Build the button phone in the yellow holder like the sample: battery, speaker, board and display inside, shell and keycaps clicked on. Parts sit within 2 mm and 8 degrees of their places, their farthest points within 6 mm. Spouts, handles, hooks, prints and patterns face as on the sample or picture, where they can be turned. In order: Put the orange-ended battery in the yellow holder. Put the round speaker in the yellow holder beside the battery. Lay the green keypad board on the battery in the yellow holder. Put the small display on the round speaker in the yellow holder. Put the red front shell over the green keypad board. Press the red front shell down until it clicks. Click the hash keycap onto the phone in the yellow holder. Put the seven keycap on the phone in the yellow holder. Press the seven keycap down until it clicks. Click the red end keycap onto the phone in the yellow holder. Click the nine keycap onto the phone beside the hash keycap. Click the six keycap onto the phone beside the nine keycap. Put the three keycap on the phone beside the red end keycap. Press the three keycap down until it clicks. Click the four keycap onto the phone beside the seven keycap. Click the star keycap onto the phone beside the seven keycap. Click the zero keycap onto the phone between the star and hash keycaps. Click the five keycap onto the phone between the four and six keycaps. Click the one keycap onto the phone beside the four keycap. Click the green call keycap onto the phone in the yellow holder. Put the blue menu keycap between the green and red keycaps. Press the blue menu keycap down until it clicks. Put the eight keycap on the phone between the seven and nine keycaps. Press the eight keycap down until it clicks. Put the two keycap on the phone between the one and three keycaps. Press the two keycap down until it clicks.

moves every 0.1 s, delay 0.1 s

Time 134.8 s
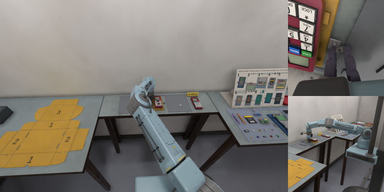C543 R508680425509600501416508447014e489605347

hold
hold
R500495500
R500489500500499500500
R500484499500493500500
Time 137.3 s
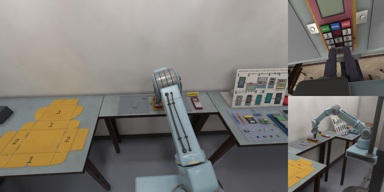C543 R522669414500600500600500504014e517571348

R500500500
hold
hold
R500504500500501500500
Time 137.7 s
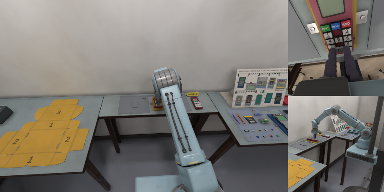C543 R522669415500600500600499505014e517571348

R501507500500501501500
R501507500
R501505500
hold
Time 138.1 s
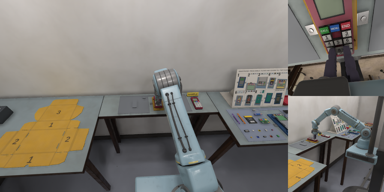C543 R522672414500600500600500504014e517572348

R500502500500501500504
hold
hold
hold
